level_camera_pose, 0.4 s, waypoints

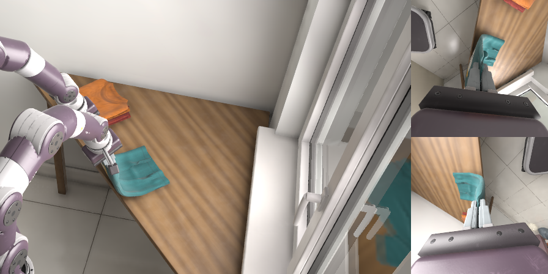R -115 1344 1014, 14 95 28, -74 29 -61, 7. L -177 1353 1119, 27 95 14, 72 -30 62, 7. Base. Camera 1604, 9 76 64, 99 -12 0
R471836504514595528426529439007 L456838530527595514572470562007 B500500500

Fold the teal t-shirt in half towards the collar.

R471840505514595527426529439004 L456843531527595514572470562005
